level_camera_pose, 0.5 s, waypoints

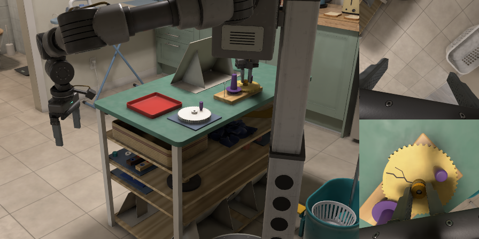R 335 777 2050, 0 100 0, 98 0 18, 25. L -354 612 1165, 0 100 0, -23 0 -97, 110. Base. Camera 846, 0 44 90, 100 1 0
R584694763500600500598500518025 L411653541500600500477500403110 B500500500

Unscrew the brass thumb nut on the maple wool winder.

R583694763500600500525500597000
